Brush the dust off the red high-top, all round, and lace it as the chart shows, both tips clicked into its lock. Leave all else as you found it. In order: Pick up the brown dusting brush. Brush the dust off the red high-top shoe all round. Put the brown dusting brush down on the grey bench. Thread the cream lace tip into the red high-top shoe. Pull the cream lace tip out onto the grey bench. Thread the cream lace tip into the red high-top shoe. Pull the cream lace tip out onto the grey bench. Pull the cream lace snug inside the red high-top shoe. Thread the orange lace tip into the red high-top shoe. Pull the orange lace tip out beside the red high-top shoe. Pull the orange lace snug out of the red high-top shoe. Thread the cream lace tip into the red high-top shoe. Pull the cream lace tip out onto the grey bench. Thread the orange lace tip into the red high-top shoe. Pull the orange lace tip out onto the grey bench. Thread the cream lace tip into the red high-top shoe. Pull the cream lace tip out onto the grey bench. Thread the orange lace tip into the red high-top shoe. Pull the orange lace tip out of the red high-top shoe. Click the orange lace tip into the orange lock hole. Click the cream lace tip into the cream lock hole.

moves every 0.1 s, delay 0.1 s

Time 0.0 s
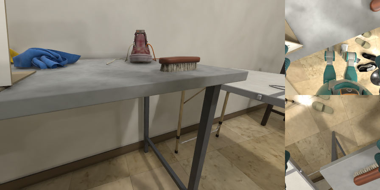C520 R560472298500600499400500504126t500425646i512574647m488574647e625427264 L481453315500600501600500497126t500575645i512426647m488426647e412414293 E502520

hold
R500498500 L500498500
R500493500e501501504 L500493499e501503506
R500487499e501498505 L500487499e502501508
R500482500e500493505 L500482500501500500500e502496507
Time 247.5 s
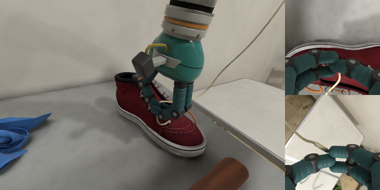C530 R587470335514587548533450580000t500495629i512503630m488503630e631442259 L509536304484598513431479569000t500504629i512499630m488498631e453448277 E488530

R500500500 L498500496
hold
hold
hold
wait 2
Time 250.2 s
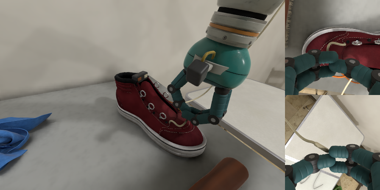C530 R587470335514587548533450580000t500495629i512503630m488503630e631442259 L524538303484598513431480570000t500504629i512499630m488498631e468453275 E488530

Lt500521501i500481501m500478500
Li500482501
Li500488500
hold
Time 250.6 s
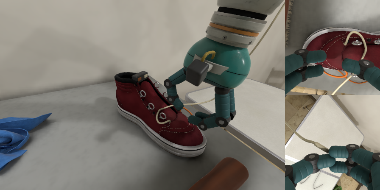C530 R587470335514587548533450580000t500495629i512503630m488503630e631442259 L524538303484598513431480570026t500523630i512481631m488478631e467453275 E488530

hold
hold
hold
hold
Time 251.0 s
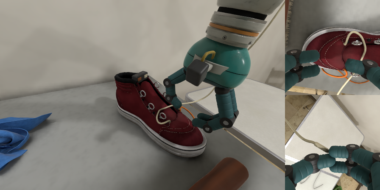C530 R587470335514587548533450580000t500495629i512503630m488503630e631442259 L524538303484598513431480570033t500526630i512475630m488475631e467453275 E488530

hold
hold
L500495499
L501488499e500489498
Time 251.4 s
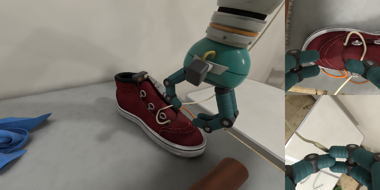C530 R587470335514587548533450580000t500495629i512503630m488503630e631442259 L524538303484598513431480570034t500526630i512475630m488475631e467453275 E488530

L500480501
L497473504
L490468510
L482466517
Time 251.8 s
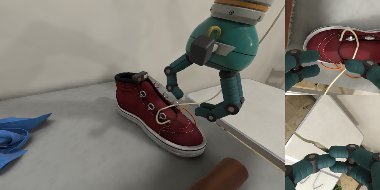C530 R587470335514587548533450580000t500495629i512503630m488503630e631442259 L524530303484598513431480570034t500526630i512475630m488475631e466448275 E488530

L474469524501499498500
L470476528502498495500e468485500
L467485530504497493500
L466492530505496491500
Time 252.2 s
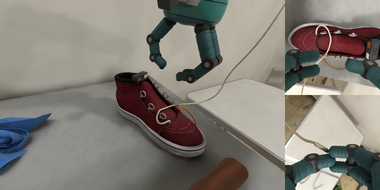C530 R587470335514587548533450580000t500495629i512503630m488503630e631442259 L514518313487598514430481569034t500526630i512475630m488475631e456441275 E488530

L471498524504496492500
L480499517503497494500
L490499508
hold
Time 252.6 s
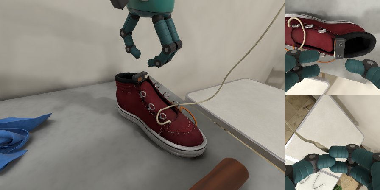C530 R587470335514587548533450580000t500495629i512503630m488503630e631443259 L502515323498598519424486564034t500526630i512475630m488475631e441441275 E488530

L501500500
hold
L500502501
L499509503
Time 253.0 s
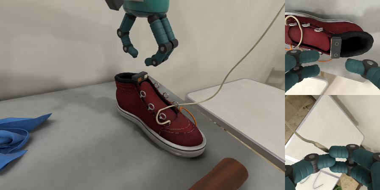C530 R587470335514587548533450580000t500495629i512503630m488503630e631443259 L502515324498598520424486564034t500526630i512475630m488475631e440441275 E488530

L498518506
L497526508499500499500
L497529508e503516504
L499522505
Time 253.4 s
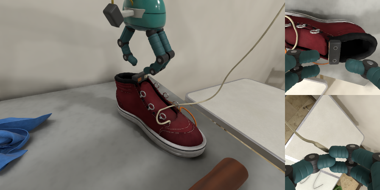C530 R587470335514587548533450580000t500495629i512503630m488503630e631443259 L501521326498598519424486564034t500526630i512475630m488475631e441446276 E488530

L500512501
L500504500
hold
hold
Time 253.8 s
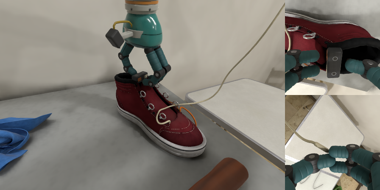C530 R587470335514587548533450580000t500495629i512503630m488503630e631442259 L501529327499598519424487564034t500526630i512475630m488475631e442449277 E488530

Lt500492500i500505500m500505500
hold
Li500505500m500505500
Li500505500m500505500
Lt500504499i500505500m500505500
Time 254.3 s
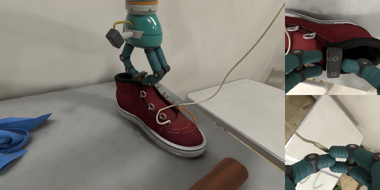C530 R587470335514587548533450580000t500495629i512503630m488503630e631443259 L501529327499598519424487564022t500519630i512479630m488480631e442449277 E488530

Li500505500m500505500
Lt500503500i500505500m500505500
Li500505500m500505500
Li500505500m500505500
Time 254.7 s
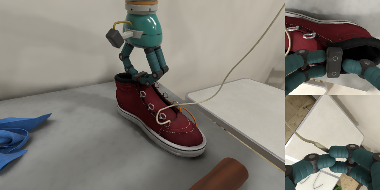C530 R587470335514587548533450580000t500495629i512503630m488503630e631443259 L501529327499598519424487564020t500522629i512484630m488485631e442449277 E488530

Lt500498500i500501500m500501500
Lt500493497i500503498m500503498
Lt500486493i500508495m500508495
Lt500481489i500514491m500514491
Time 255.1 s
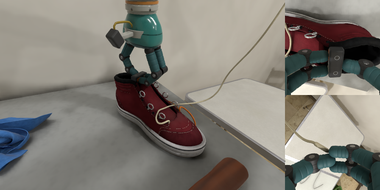C530 R587470335514587548533450580000t500495629i512503630m488503630e631443259 L501529327499598519424487564016t500521629i512488631m488488631e442449277 E488530

Lt500481488i500515490m500516490
Lt500480488i500517490m500518490
hold
Lm500518489
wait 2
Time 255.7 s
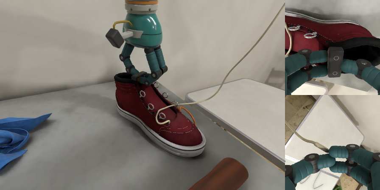C530 R587470335514587548533450580000t500495629i512503630m488503630e631443259 L501529327499598519424487564013t500518629i512488630m488488631e442449277 E488530

R495503499 L498500501501502501500
R489506498 L496500502501506501500
R483510497 L494501503500510501500
R478513497 L493501503500513501500
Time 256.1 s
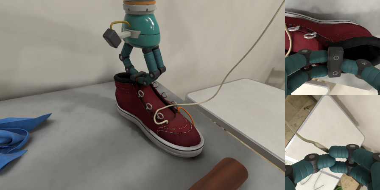C530 R584472334514587548533450580000t500495629i512503630m488503630e631443260 L500529328500598519428487568013t500518629i512487631m488488631e441449277 E488530

R476515496 L492500504500514501500
R476514496e492504514 L492501504500514501500
R480511497e493501511 L491501504501514501500
R486507498e495501508 L491501504501514501500
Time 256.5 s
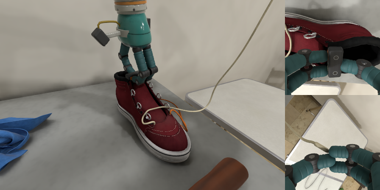C530 R574478332514587548533450580000t500495629i512503630m488503630e628445266 L497529329504598518443487581013t500518629i512487631m488488631e437451277 E488530

R493504499 L491501505501514501500
L491501504501514501500
R500500500 L491501504501515501500
L492501504501514501500
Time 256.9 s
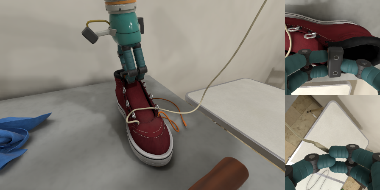C530 R571479332514587548533450580000t500495629i512503630m488503630e626445268 L493528331507598517460487591013t500518629i512487631m488488631e433452276 E488530

L493501504502511500500
L495501503502508500500e496498498
L497501501501505501500
hold
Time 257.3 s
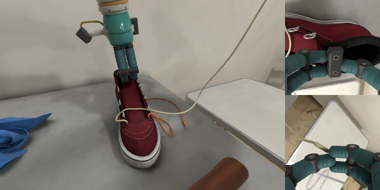C530 R571479332514587548533450580000t500495629i512503630m488503630e627445268 L491528332509598517472486595013t500518629i512487631m488488631e430453276 E488530

hold
hold
hold
hold
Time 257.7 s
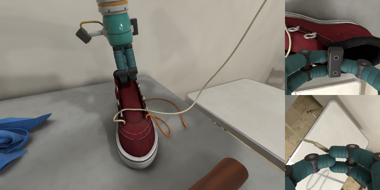C530 R571479332514587548533450580000t500495629i512503630m488503630e626445268 L491529332509598517474486596013t500518629i512487631m488488631e430453276 E488530

hold
Lt500482489i500517490m500516490
Lt500492496i500508496m500508496
Lt500501500i500500501m500500501
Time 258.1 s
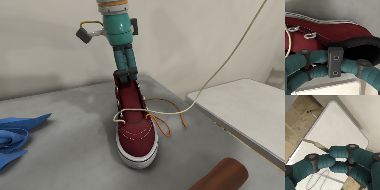C530 R571479332514587548533450580000t500495629i512503630m488503630e626445268 L491529332509598517474486596013t500518629i512487631m488488631e430453276 E488530

Lt500502500i500498500m500498500
Lt500503500i500497500m500497500
Lt500503500i500496500m500495500
Lt500508500i500489500m500488500
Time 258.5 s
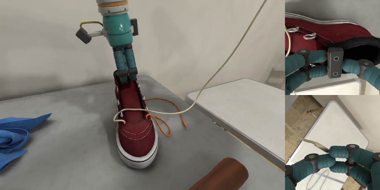C530 R571479332514587548533450580000t500495629i512503630m488503630e626445268 L491529332509598517474486596018t500521630i512485631m488486631e430453276 E488530

Lt500506500
Lt500503500
hold
Lt500499500
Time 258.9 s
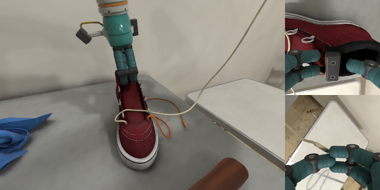C530 R571479332514587548533450580000t500495629i512503630m488503630e626445268 L491529332509598517475485596034t500527630i512476631m488476631e430453276 E488530

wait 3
L500495500
L501490498
L502487488500499503500
L504488477500497507500
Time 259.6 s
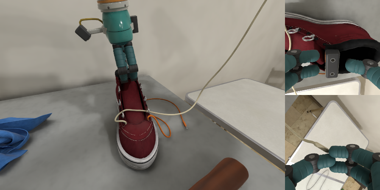C530 R571479332514587548533450580000t500495629i512503630m488503630e627445268 L491527332509598517475485596034t500526630i512475631m488475631e430452275 E488530

L505496468499497509500
L506506464499497508500
L505514468499498505500e506494500
L504516475
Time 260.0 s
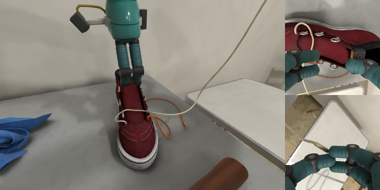C530 R571479332514587548533450580000t500495629i512503630m488503630e626445268 L492525321499599517473483595034t500526630i512475631m488475631e432446275 E488530

L502514482
L501511488
L501506495500500500500
L501502498
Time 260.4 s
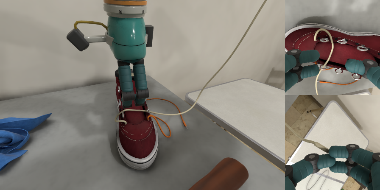C530 R571479332514587548533450580000t500495629i512503630m488503630e627445268 L494531311496598517472483594034t500526630i512475631m488475631e432446275 E488530

hold
hold
R504496502 L500501501t500495500i500505500m500505500
R509492505500499500500 L501503501
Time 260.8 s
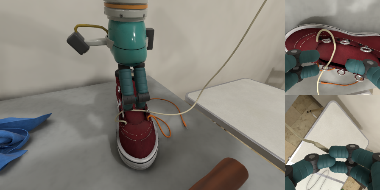C530 R571479332514587548533450580000t500495629i512503630m488503630e626445268 L494532310496598517472483594034t500526630i512475631m488475631e432446275 E488530

R516487508 L502506501i500505500m500505500
R521483510499498500500 L503507501t500497500i500505500m500506500
R521482510 L503508502500500501500i500505500
R518485509500499500500 L503508502t500498500
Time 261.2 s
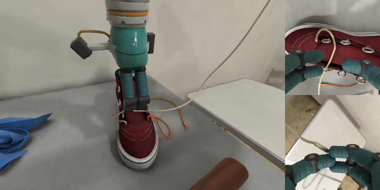C530 R578474335513587547532451581000t500495629i512503630m488503630e628444265 L495534311496599517472483594023t500521630i512481631m488480631e433448276 E488530

R514488506 L502506502t500497500
R510490504 L501504501t500498499i500503499m500503499
R508492503 Lt500498500i500500499m500501500
R508493503 Li500499500
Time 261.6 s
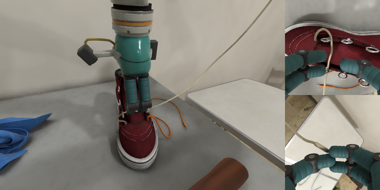C530 R584469338513587547531451581000t500495629i512503630m488503630e629443263 L496536312495598517472483594017t500518630i512484631m488484631e435449276 E488530

R508493503 Li500499500m500499500
R507493502
R506495502
R504496501
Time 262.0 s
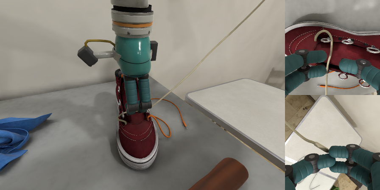C530 R587466339513587548531451581000t500495629i512503630m488503630e629442263 L496536312495598517472482594016t500517630i512484630m488484631e435450276 E488530

R502498501
hold
hold
hold
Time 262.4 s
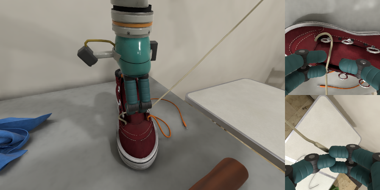C530 R588464340513587548531451581000t500495629i512503630m488503630e629442262 L496536312495598517472482594016t500517630i512484630m488484631e435450276 E488530

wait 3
L500503500
L500507500
L500511500
L499512501
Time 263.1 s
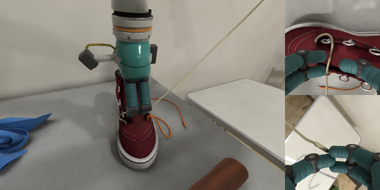C530 R588465340513587548531451581000t500495629i512503630m488503630e629442262 L496538312495598517472482594016t500517630i512484630m488484631e435451276 E488530

L499511501
L500509500
L500507499
L500507499
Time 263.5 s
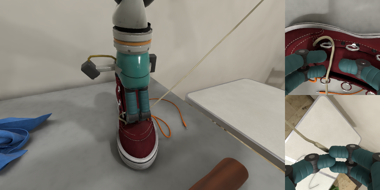C530 R588464340513587548531451581000t500495629i512503630m488503630e629442263 L496542312495598517472482594016t500517629i512484630m488484631e436453277 E488530

hold
hold
hold
hold
Lt500496501i500504500m500504500
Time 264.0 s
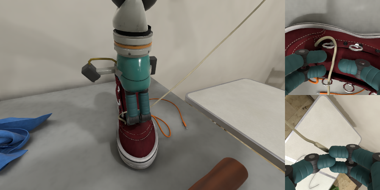C530 R588465340513587548531451581000t500495629i512503630m488503630e629442263 L496543312495598518472481594015t500516629i512484630m488484631e436454277 E488530

Li500505500m500505500
Lt500496501m500505500
Lt500497501i500505500m500505500
Lt500497501i500505500m500505500
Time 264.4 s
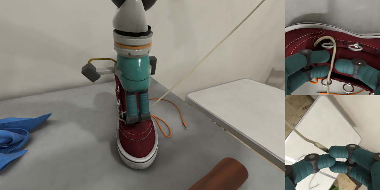C530 R588465340513587548531451581000t500495629i512503630m488503630e629442263 L496543312495598518472481594007t500512629i512488630m488488631e436454277 E488530

R500500500 Lt500497501m500505500
Lt500497500i500505500m500505500
Lt500496500i500505500m500505500
Lt500496500i500505500m500505499
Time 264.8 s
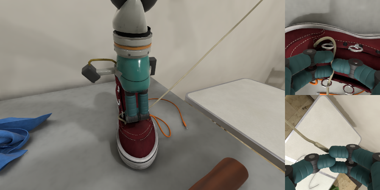C530 R588465340513587548531451581000t500495629i512503630m488503630e629442262 L495543312495598517472482594000t500507629i512494631m488494631e436454277 E488530

Lt500496500i500505500m500505499
Lt500495500m500505499
Lt500499499i500502499m500503498
Lt500495496i500504497m500506496
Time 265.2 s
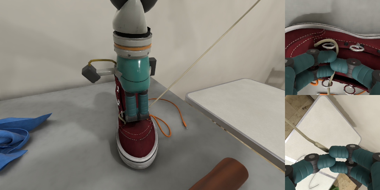C530 R588465340513587548531451581000t500495629i512503630m488503630e629442262 L495544312495598517472482594000t500506631i512497632m488495633e436454277 E488530

Lt500493494i500507495m500508495
Lt500492495
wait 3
R496504499 L499499500
R491508497 L498497500
R485514495500499500500 L497494500
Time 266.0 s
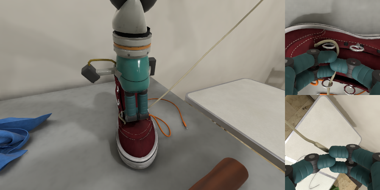C530 R587466339513587548531451581000t500495629i512503630m488503630e629442262 L495543312495598517472482594000t500505630i512497631m488496632e436454277 E488530

R481517494 L497491500e496491499
R479519493 L496491500e495491498
R479520493 L494492499499500499500t500494496i500505497m500506497e493493498
R483515494 L492492498
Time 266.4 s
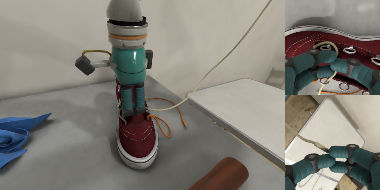C530 R579473336513587548530451581000t500495629i512503630m488503630e628444264 L494540312495598517472483594000t500505630i512497631m488496632e434451277 E488530

R488511495 L491494496
R494505498 L490495495
L490496495
L489498495
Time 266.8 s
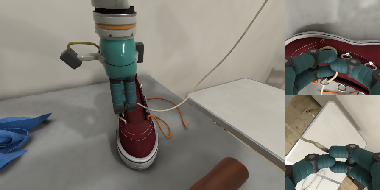C530 R575477335513587548530451581000t500495629i512503630m488503630e628445267 L490537310496599516472483595000t500506630i512497631m488496632e430449275 E488530

R500500500 L489499495
L492500495
L494500497
L497500498
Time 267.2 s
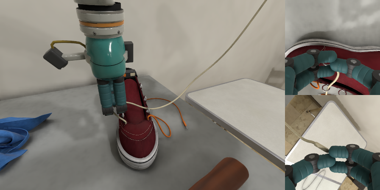C530 R575477335513587548531451582000t500495629i512503630m488503630e628445267 L486536308496599516472483595000t500506630i512497631m488496632e425447274 E488530

hold
L500500500
hold
hold
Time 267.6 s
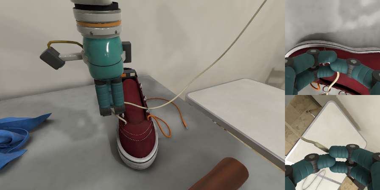C530 R575477335513587548531451582000t500495629i512503630m488503630e627445267 L485536308496599516472483595000t500506630i512497631m488496632e425447274 E488530

L501500497
L503500494500500501500
L506500490501500501500
L509500487
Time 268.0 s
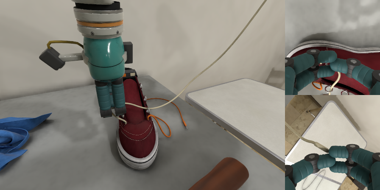C530 R575477335513587548531451582000t500495629i512503630m488503630e628445267 L486536306495599516472483594000t500506630i512497631m488496632e425447274 E488530

L512501486
L514502487
R504497501 L515504490
R508493503 L517505493
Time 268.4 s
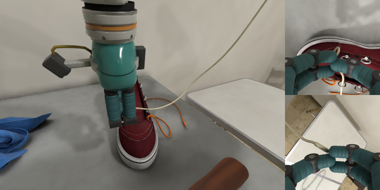C530 R575477335513587548530451582000t500495629i512503630m488503630e628445267 L491537300495598517472482594000t500506630i512497631m488497632e428447274 E488530

R514487505 L517507499e517503504
R517484505 L515508504
R519482506 L511508507
R519483506 L507509507
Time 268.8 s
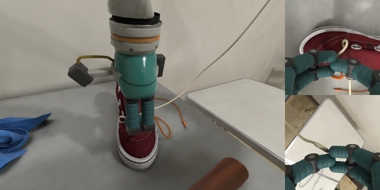C530 R581471337513587548531451582000t500495629i512503630m488503630e629444264 L498540300495598517472482594000t500506630i512497631m488497632e435448276 E488530

R515487505501501500500 L503506507
R510491503 L502504505
R505495502
hold
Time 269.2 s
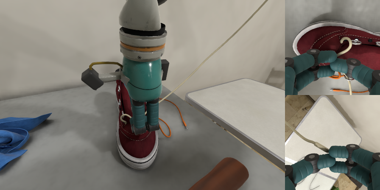C530 R587466339513587548531450581000t500495629i512503630m488503630e630442262 L500542303495598517472483594000t500506630i512497631m488497632e438451277 E488530

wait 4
Lt500495497i500504498m500504497
Lt500500498i500498499m500499498
Lt500506499i500493499m500494499
Lt500507499i500491499m500492499
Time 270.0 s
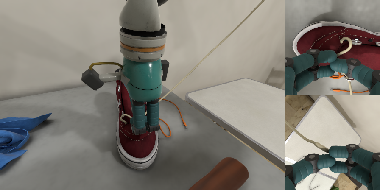C530 R587466339513587548531450581000t500495629i512503630m488503630e629442262 L499542303495598517472482594000t500506630i512497631m488496631e438451277 E488530

Lt500507500i500492500m500492500
Lm500496500
Lt500501500
hold
